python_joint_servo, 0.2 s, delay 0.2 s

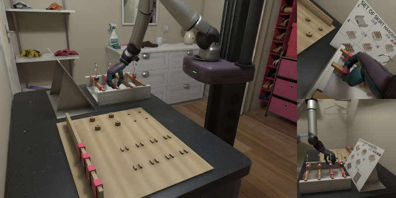R joints 11 52 -31 110 109 49 -134, 497 -190 823, 5 2 -100, 98 20 5, 14, tips 13 30 124, 23 60 124, 6 60 124, -10 43 55, -22 42 51. Torso joints 692. Base. Camera 649 987 1223, -27 -89 -37, -96 28 3
arm.servo_j([0.189, 0.916, -0.536, 1.916, 1.896, 0.847, -2.336])
arm.gripper.move(0.014)
arm.move_thumb(0.013, 0.030, 0.124)
arm.move_index(0.023, 0.060, 0.124)
arm.move_middle(0.006, 0.060, 0.124)
arm.move_ring(-0.010, 0.043, 0.055)
arm.move_little(-0.022, 0.042, 0.051)
torso.move(0.692)
base.move(0.000, 0.000, 0.000)

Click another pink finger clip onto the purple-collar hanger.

arm.servo_j([0.184, 0.887, -0.543, 1.927, 1.867, 0.842, -2.314])
arm.gripper.move(0.000)
arm.move_thumb(0.015, 0.046, 0.119)
arm.move_index(0.022, 0.054, 0.123)
arm.move_middle(0.006, 0.053, 0.122)
arm.move_ring(-0.010, 0.043, 0.056)
arm.move_little(-0.021, 0.041, 0.051)
